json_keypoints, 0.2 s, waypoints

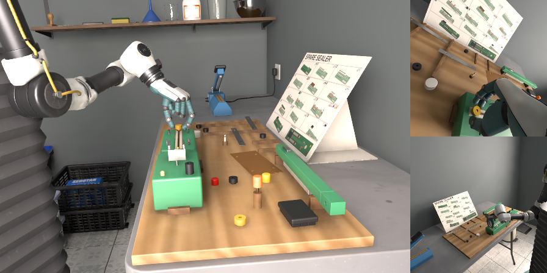R 409 -350 89, 0 0 -100, 17 -99 0, 24, tips 15 27 124, 24 66 125, 6 67 126, -10 40 63, -21 39 57. Base. Camera -435 -810 315, 88 39 -27, 40 -92 -5
{"arm": {"points": [409.4, -349.9, 209.1, 405.3, -327.8, 89.2, 412.7, -371.2, 89.0], "thumb": [15.4, 27.2, 124.4], "index": [23.9, 66.0, 124.9], "middle": [6.4, 66.6, 125.7], "ring": [-9.6, 40.5, 63.0], "little": [-21.4, 39.1, 56.6]}, "base": [0.0, 0.0, 0.000]}

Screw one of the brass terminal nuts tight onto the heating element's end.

{"arm": {"points": [408.4, -351.0, 209.8, 393.9, -334.5, 89.8, 422.6, -367.2, 89.8], "thumb": [15.3, 27.5, 124.5], "index": [24.4, 66.2, 124.9], "middle": [6.8, 65.7, 125.6], "ring": [-9.6, 40.4, 64.9], "little": [-21.3, 39.1, 58.6]}}
